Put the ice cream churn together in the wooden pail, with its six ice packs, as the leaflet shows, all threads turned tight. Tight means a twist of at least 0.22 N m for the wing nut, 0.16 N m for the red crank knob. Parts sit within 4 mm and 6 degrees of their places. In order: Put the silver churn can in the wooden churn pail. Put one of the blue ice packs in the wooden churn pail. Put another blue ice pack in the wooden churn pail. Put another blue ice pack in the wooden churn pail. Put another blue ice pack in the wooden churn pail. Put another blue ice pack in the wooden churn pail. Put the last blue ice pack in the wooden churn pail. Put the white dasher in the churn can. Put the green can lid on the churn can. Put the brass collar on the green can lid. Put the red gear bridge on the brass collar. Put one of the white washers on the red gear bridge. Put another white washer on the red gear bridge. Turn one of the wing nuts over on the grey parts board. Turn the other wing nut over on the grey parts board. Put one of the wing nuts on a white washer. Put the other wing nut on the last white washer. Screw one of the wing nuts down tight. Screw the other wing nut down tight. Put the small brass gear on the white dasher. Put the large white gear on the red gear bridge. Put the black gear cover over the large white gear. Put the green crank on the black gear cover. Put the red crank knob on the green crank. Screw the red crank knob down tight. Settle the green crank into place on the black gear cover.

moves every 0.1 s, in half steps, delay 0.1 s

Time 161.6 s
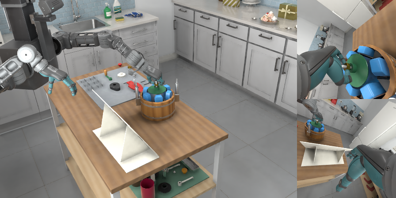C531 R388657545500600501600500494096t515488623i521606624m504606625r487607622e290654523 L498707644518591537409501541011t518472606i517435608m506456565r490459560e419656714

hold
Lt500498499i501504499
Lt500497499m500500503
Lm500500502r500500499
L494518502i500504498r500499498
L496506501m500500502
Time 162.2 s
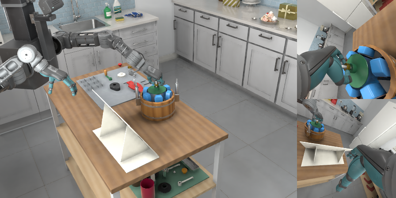C531 R388657545500600501600500494096t515488623i521606624m504606625r487607622e289654523 L499707644518591536409502541011t518472607i518436608m506455563r490458559e419656714

L496492501m500500501
L498476501r500500499
L502462499499500498500
L504460499t500498499i501503499m500500501
L502466499t500499499m500501502r500500501
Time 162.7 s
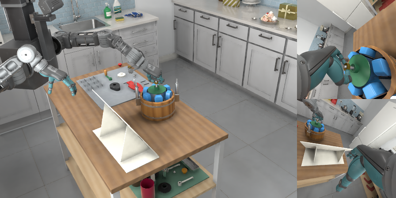C531 R388657545500600501600500494096t515488623i521606624m504606625r487607622e290654523 L498702644518591536409501541011t518472607i518436608m506455564r490458557e419653714

L499480498r500501502
Lm500500502
Lr500501502
hold
hold
L499500502503500497500
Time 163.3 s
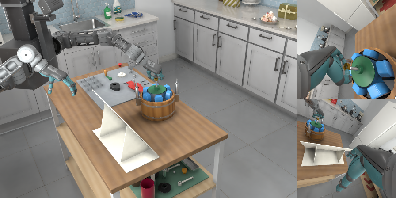C531 R388657545500600501600500494096t515488623i521606624m504606625r487607622e289654523 L498698644518591537409501541011t518472607i518435608m506456567r490459560e419652714

L497502503505500496500
L498508501503500497500
L500512500
L500516500
L500514500
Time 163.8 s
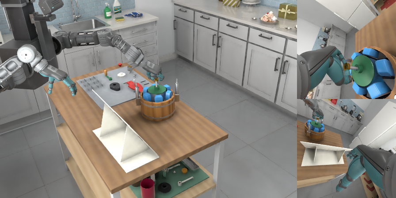C531 R388657544500600501600500494096t515488623i521606624m504606625r487607622e289654523 L498700644520590539409502541011t518472607i518435608m506456567r490459560e419653714

L500510500
hold
hold
hold
L500512500
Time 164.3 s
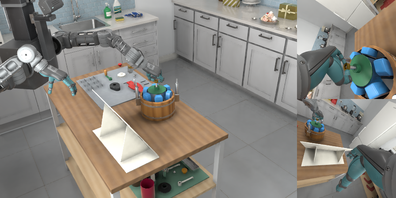C531 R388657545500600501600500494096t515488623i521606624m504606625r487607622e289654523 L498702644520590539409502541011t518472607i518435608m506456567r490459560e419654714

L500526500
L500530500e501506496
L500526500
L500520500
L498522501
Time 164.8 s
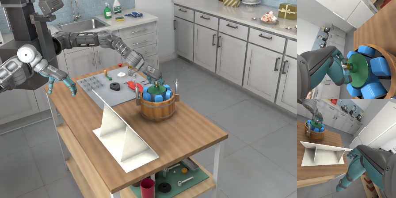C531 R388657545500600501600500494096t515488623i521606624m504606625r487607622e290654523 L499707644521590539409503541011t518472607i518436608m506455565r490459560e419655714

hold
Lt500498499
Lt500497499i500503499r500499499
Li500504498m501501502
L496518501m501501501r500499498
L496506501
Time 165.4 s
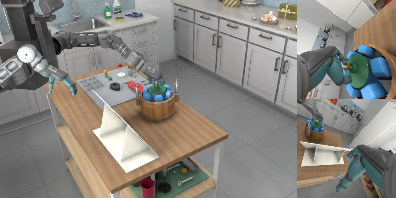C531 R388657545500600501600500494096t515488623i521606624m504606625r487607622e290654523 L499707644521590538409503542011t518472607i518437607m506455564r490458559e419656714

L496490499m500500501
L498474499500500500500r500500499
L502460499499500498500
L504460499
L502468499
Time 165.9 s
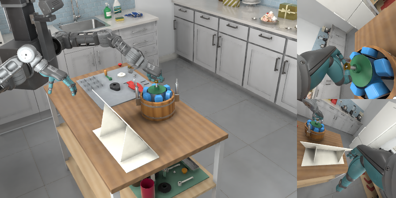C531 R388657545500600501600500494096t515488623i521606624m504606625r487607622e290654523 L499700644521590538409503541011t518472607i518436608m506455565r490458558e419653714

L500482500
L500492500
hold
hold
L498502501502500499500
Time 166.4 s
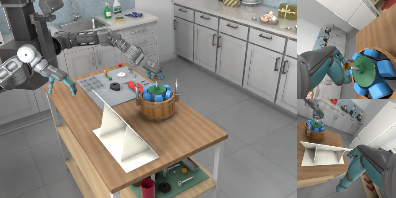C531 R388657544500600501600500494096t515488623i521606624m504606625r487607622e290654523 L499698644521590538409503541011t518472607i518436608m506455565r490458558e419652714

L497504503
L498508501502500501500
L501514502
L500516500
L500514500
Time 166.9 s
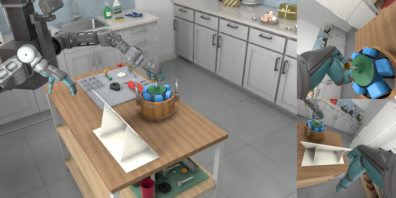C531 R388657544500600501600500494096t515488623i521606624m504606625r487607622e290654523 L498700645520590540409502541011t518472607i518436608m506455565r490458557e419653713

L500508500
hold
hold
Re492488502 L500514500
L500528500
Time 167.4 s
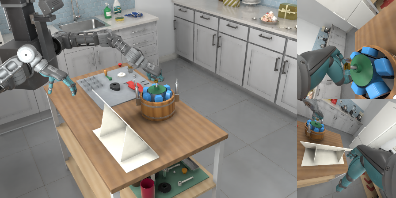C531 R388657545499600501600501494096t515488623i521606624m504606625r487607622e289653523 L498702645520590540409502541011t518472607i518436608m506455565r490458557e419654713

L499532498
L500528500
L500520500
L498520501
L496520501
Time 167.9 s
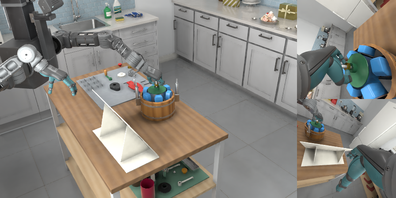C531 R388657545500600501600500494096t515488623i521606624m504606625r487607622e289653523 L499707645521590540409503541011t518472607i518437607m506455562r490458557e419656713

hold
hold
L496504501
L498488501
L500472500
L502460499499500498500
